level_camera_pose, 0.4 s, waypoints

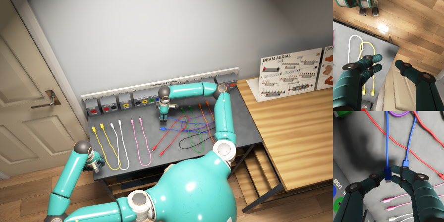R 7 1321 774, -3 100 -4, 2 -4 -100, 10, tips 0 -15 145, 12 13 147, -12 12 146. L -335 1237 430, 0 100 1, -85 1 -53, 27, tips 0 23 146, 12 -21 147, -12 -21 147. Base. Camera 1384, 2 85 53, 100 -2 0
R502830443497600496502496400010t500500500i500500500m500500500 L416809357500600501415501447027t500500500i500500500m500500500 B500500500

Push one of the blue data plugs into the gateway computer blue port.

R501823447496600498468497405000t500519491i500483493m500484493 Lt500501500
